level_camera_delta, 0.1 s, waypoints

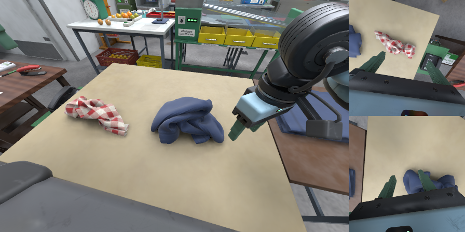R 184 261 168, 0 100 0, -92 0 -38, 60. L -399 84 280, 1 100 0, -98 1 21, 110. Base. Camera 386, 0 77 64, 100 0 0

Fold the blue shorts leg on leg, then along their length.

R499500499 L480510490500501501500 B500500500
